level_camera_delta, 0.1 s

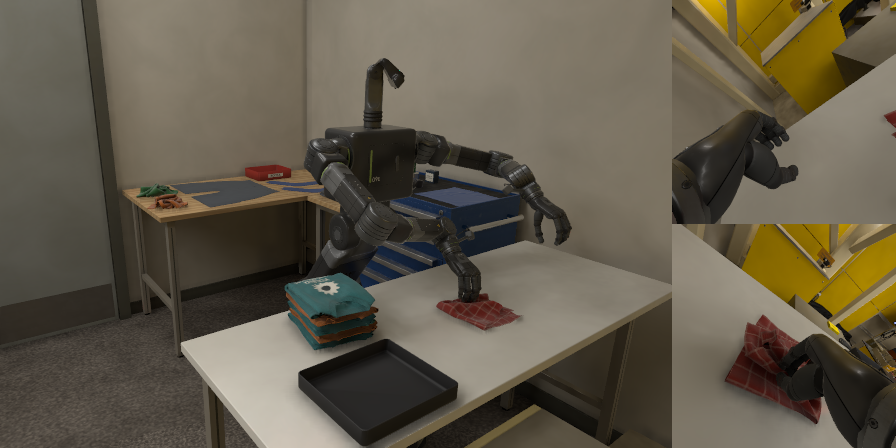R 420 653 1414, 8 99 -15, 45 -17 -88, 0, tips 16 46 121, 20 60 125, 4 56 124, -13 53 122, -28 55 109. L 681 495 1503, 11 99 -14, -59 17 79, 39, tips 14 -20 125, 21 -74 125, 4 -74 125, -12 -74 121, -28 -77 109. Base. Camera 1482, 0 29 96, 100 -2 0

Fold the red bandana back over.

R500501500500498499500t501511495i500487495m500496498r500500500l500500500 L500500500500500500501t500500500i500501500m500501500l500500500 B500500500
